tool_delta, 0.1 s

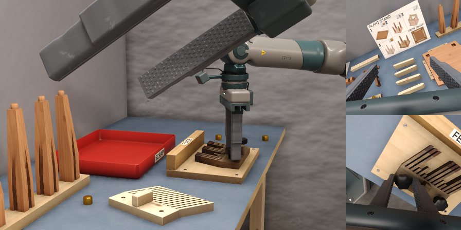R 152 342 1179, 1 100 -1, -11 1 99, 44. L -49 46 402, -80 55 25, 44 24 86, 128. Base. Camera 397, 0 20 98, 100 0 0

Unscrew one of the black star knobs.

R500500499500501577500 L500500500500500500500 B500500500
